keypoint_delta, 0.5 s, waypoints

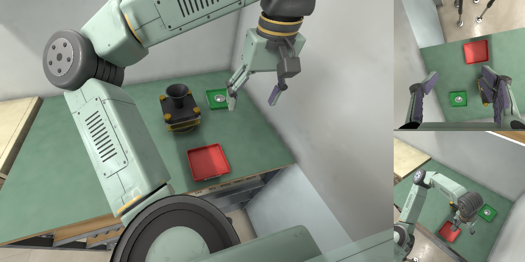R 131 254 290, 0 100 0, -100 0 -7, 89. Base. Head -15 52. Camera 528, 0 79 62, 100 0 0

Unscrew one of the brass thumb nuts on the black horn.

R420505585465501478534500525 B500500500 E501497
